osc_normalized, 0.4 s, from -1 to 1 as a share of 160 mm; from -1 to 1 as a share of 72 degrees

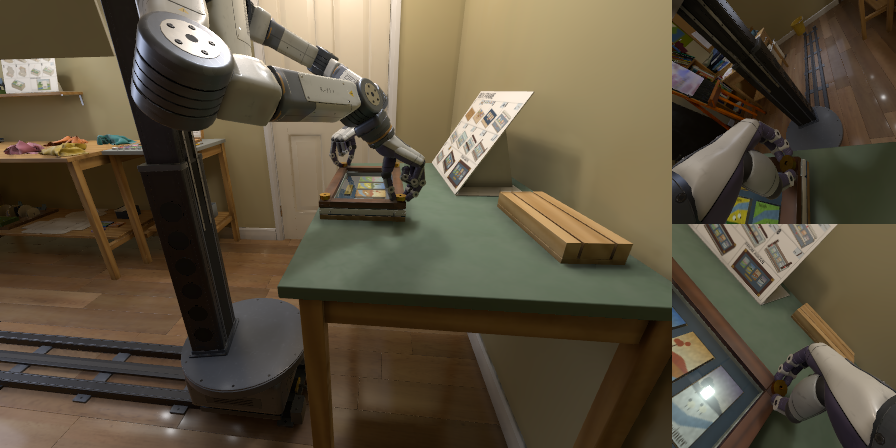R 482 -241 862, -1 1 -100, 100 9 -1, 17, tips 15 29 124, 24 61 126, 7 61 126, -10 43 56, -22 42 51. L 382 132 861, 0 -1 -100, 96 27 0, 18, tips 14 -30 124, 23 -63 125, 6 -63 125, -10 -43 56, -22 -42 51. Base. Camera 302 -887 1078, 4 92 -40, 100 -6 -3

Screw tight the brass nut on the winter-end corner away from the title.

[0.001, -0.004, 0.005, 0.000, 0.003, -0.633, 0.95, 0.000, 0.000, 0.000, 0.000, 0.000, 0.000, 0.000, 0.000, 0.000, 0.000, 0.000, 0.000, 0.000, 0.000, 0.000, 0.001, -0.001, 0.000, 0.000, 0.004, -0.621, 0.94, 0.000, 0.000, 0.000, 0.000, 0.000, 0.000, 0.000, 0.000, 0.000, 0.000, 0.000, 0.000, 0.000, 0.000, 0.000, 0.000, 0.000, 0.000]
